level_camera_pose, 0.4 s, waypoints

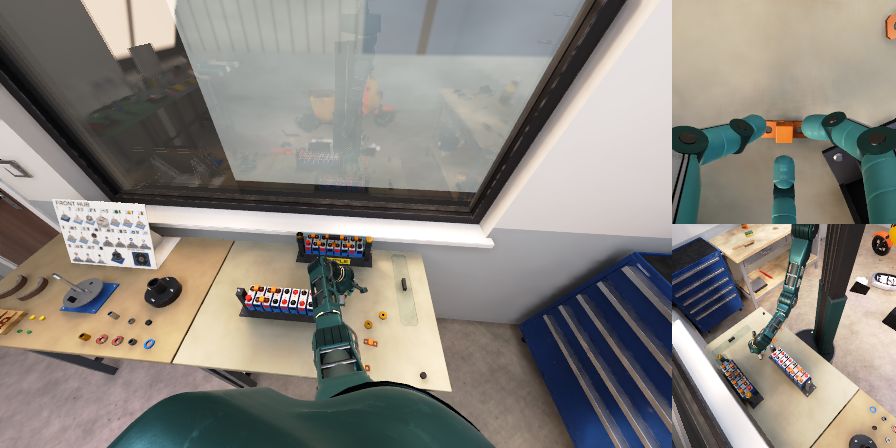R 29 844 418, 7 100 -5, -89 4 -46, 34, tips 0 -25 153, 22 13 152, -22 13 153. Base. Head 34 46. Camera 1731, 0 72 70, 100 0 0
R507711355507600495411504454034t500500500i500500500m500500500 B500500500 E500500

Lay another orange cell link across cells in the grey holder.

R507716354507600495411504455034i500500501
